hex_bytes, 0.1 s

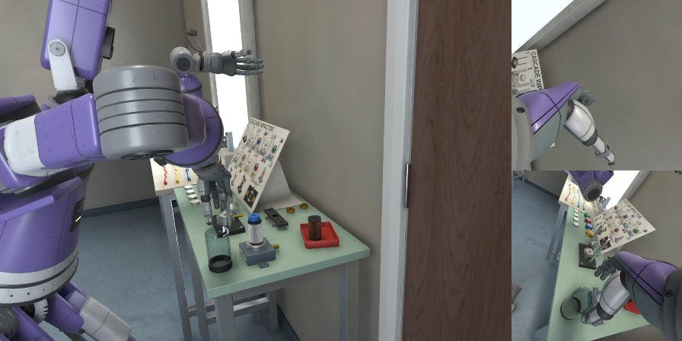R -123 323 778, 0 100 0, 17 0 98, 75, tips 15 2 124, 24 91 126, 6 92 125, -10 40 66. L -4 -26 1157, 96 -3 -29, -29 -28 -92, 96, tips 15 12 123, 21 -106 124, 4 -106 125, -13 -107 122. Base. Camera 473, -2 28 96, 100 8 0

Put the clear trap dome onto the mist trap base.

8077FE8467EE7FB6DE399800800800800800800800800800800800800800800800800800800000800800800800800800800800800800800800800800800
